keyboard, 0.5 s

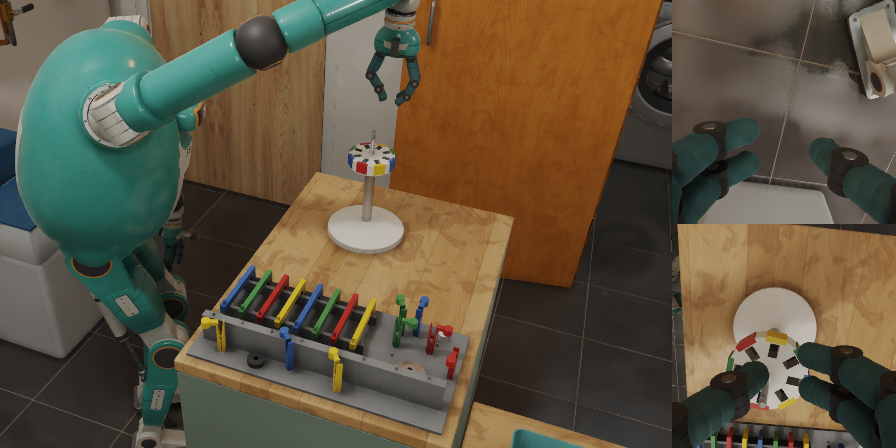R 144 618 1329, 0 100 1, 98 0 -19, 17, tips 0 -18 146, 12 16 146, -12 16 146. L -463 1457 1789, -6 100 -8, -17 -9 -98, 30, tips 0 24 146, 12 -23 147, -12 -23 147. Base. Camera 1829, 3 58 81, 100 -5 0

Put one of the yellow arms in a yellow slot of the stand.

R> a13 f38 s107 e2
